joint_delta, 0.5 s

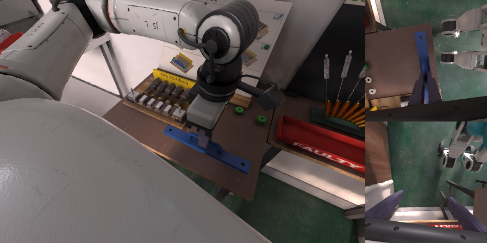R joints 118 76 -87 119 -68 113 -132, 330 -345 225, 0 0 -100, 0 100 0, 128. L joints 98 41 -87 128 -80 93 6, 330 128 112, 0 0 -100, -99 -15 0, 9. Torso joints 251. Base. Head 38 52. Camera 130 46 454, 49 38 -78, 62 -79 0

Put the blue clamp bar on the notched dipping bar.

L514681531478525558310491 B500500500
